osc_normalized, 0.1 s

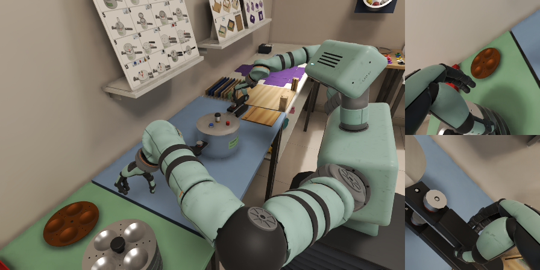R 548 -346 155, -1 0 -100, 99 -10 -1, 31, tips 13 16 105, 18 59 105, 3 60 105. L 542 384 217, 0 0 -100, -91 -41 0, 59, tips 12 -4 104, 18 -75 105, 3 -76 105. Base. Camera 151 667 685, 44 -70 -56, -87 -50 -5

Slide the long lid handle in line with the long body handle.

[0.000, 0.000, 0.000, 0.000, 0.000, 0.000, 0.21, -0.004, -0.072, 0.012, 0.002, 0.044, 0.008, -0.001, 0.025, 0.006, 0.000, 0.000, 0.000, 0.000, 0.000, 0.000, -0.47, 0.000, 0.000, 0.000, 0.000, 0.000, 0.000, 0.000, 0.000, 0.000, 0.000, 0.000, 0.000]
